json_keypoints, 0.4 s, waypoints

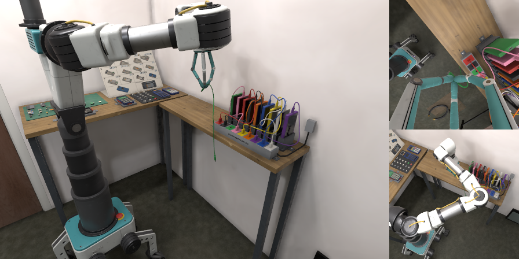R 523 -226 1069, -3 -14 -99, 32 -94 12, 1, tips 0 -7 199, 5 4 198, -5 4 199. Base. Camera -151 -924 1358, 58 66 -47, 75 -66 0
{"arm": {"points": [526.1, -209.4, 1188.1, 519.7, -216.3, 1068.1, 526.4, -235.7, 1070.6], "thumb": [0.0, -7.5, 198.9], "index": [4.8, 3.9, 198.4], "middle": [-5.4, 3.7, 199.1]}, "base": [0.0, 0.0, 0.000]}

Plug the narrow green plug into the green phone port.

{"arm": {"points": [608.3, -184.4, 1183.4, 609.4, -232.2, 1072.9, 609.5, -249.8, 1082.3], "thumb": [0.0, -1.0, 196.4], "index": [-1.4, -1.2, 195.5], "middle": [2.7, -1.8, 195.4]}, "base": [-0.4, 0.1, 0.000]}
